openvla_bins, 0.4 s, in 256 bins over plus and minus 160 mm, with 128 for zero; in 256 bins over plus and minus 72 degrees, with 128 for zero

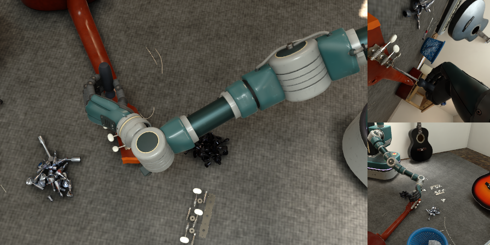R -171 -78 995, -4 -75 66, -100 3 -2, 19, tips 4 28 123, 21 61 124, 3 63 126, -13 64 123, -27 63 109. Camera 1004, 8 -46 -88

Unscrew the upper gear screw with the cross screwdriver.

128 129 130 128 128 128 9 127 128 129 129 129 129 128 128 128 128 128 128 128 128 128
